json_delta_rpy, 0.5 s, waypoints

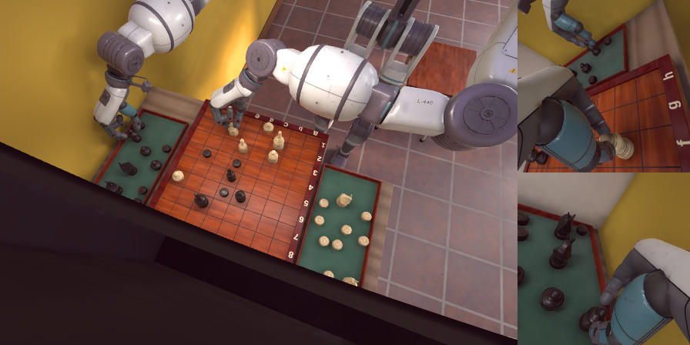R 753 -573 62, 0 0 -100, 95 -30 0, 14, tips 21 34 153, 23 82 155, 9 54 93. L 567 -288 89, 18 14 -97, -60 80 0, 0, tips 21 -44 153, 24 -73 155, 9 -55 84. Base. Camera 890 30 754, -31 -21 -93, -53 85 -1

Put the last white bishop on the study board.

{"right": {"position": {"x": 0.5, "y": -0.2, "z": 0.4}, "rotation": {"roll": 0.0, "pitch": 0.0, "yaw": 1.0}, "grip": 0.04, "thumb": {"thumb_x": 0.1, "thumb_y": 7.1, "thumb_z": 0.0}, "index": {"index_x": 1.1, "index_y": -7.2, "index_z": 0.1}, "middle": {"middle_x": 0.0, "middle_y": 0.1, "middle_z": -0.2}}, "left": {"position": {"x": 0.0, "y": 0.3, "z": -0.3}, "rotation": {"roll": 0.0, "pitch": 0.0, "yaw": 1.0}, "grip": 0.01, "thumb": {"thumb_x": -0.1, "thumb_y": 1.3, "thumb_z": 0.1}, "index": {"index_x": -0.1, "index_y": -1.0, "index_z": 0.0}, "middle": {"middle_x": 0.0, "middle_y": 0.8, "middle_z": 0.6}}, "base": {"forward": -0.1, "left": -0.1, "turn_left": 0.0}}
